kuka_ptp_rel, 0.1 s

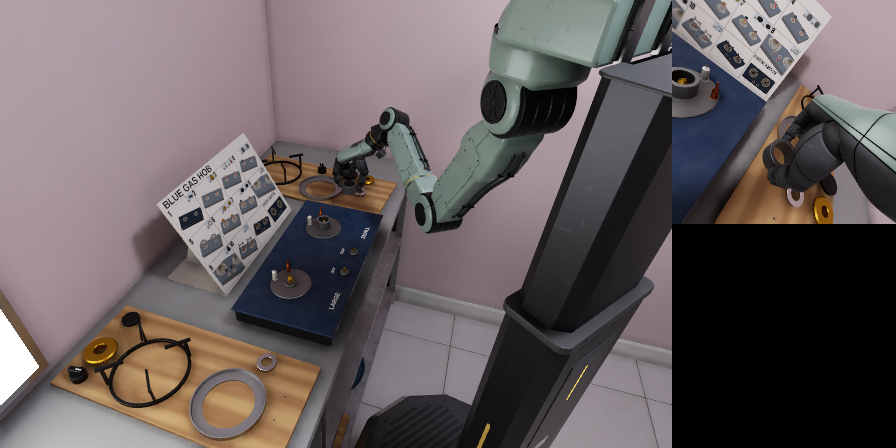R joints 18 23 89 30 -89 -51, 666 -74 106, 1 0 -100, 78 62 1, 26, tips 19 24 149, 19 86 150, 8 53 77, -13 50 69. Torso joints 687. Base. Camera -322 630 865, 66 -44 -61, -54 -84 1

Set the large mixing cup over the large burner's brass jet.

PTP_REL {A1 -0.69, A2 -2.36, A3 4.16, A4 0.09, A5 -1.75, A6 0.89}
GRIP(11.8)
SET_middle({middle_x 0.0, middle_y 1.2, middle_z -0.6})
